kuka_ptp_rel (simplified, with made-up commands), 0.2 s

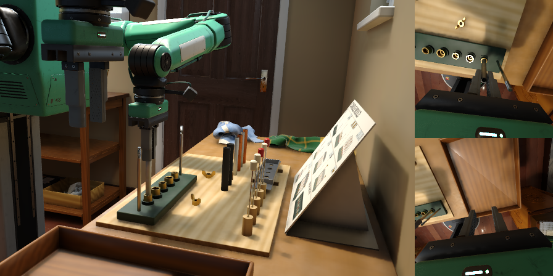R joints 114 80 -101 109 -82 100 -147, 485 -476 294, 0 0 -100, -6 -100 0, 34. L joints 96 -4 -102 97 -85 77 -80, 430 -158 152, 0 0 -100, 1 -100 0, 12. Torso joints 644. Base. Camera 778 -922 387, -26 94 -22, 96 28 4

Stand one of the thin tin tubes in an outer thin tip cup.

R: PTP_REL {A1 -0.02, A2 -0.03, A3 -0.01, A4 -0.06, A5 0.00, A6 -0.02, A7 -0.03}
L: PTP_REL {A1 -0.18, A2 -0.05, A3 -0.17, A4 -0.08, A5 -0.16, A6 -0.13, A7 -0.01}
L: GRIP(0.0)
